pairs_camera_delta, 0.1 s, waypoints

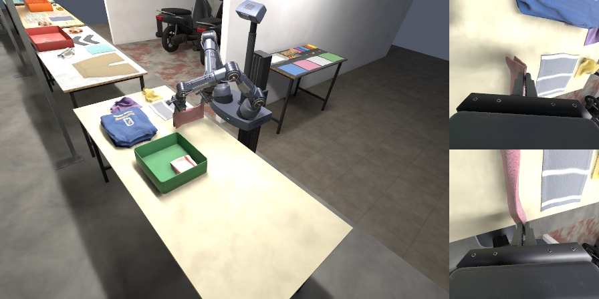R -161 -332 1772, -33 48 82, -56 -80 24, 4. L -327 -252 1658, -33 48 81, -56 -79 25, 4. Base. Camera 1045, 8 -76 -64

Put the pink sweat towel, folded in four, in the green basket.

R: position x=-1 y=+8 z=+6 rotation rx=-0.2 ry=+0.1 rz=-0.1 grip=-4 | L: position x=-1 y=+6 z=+5 rotation rx=+0.1 ry=+0.0 rz=+0.1 grip=-4 | base forward=+0 left=+0 turn_left=+0.0
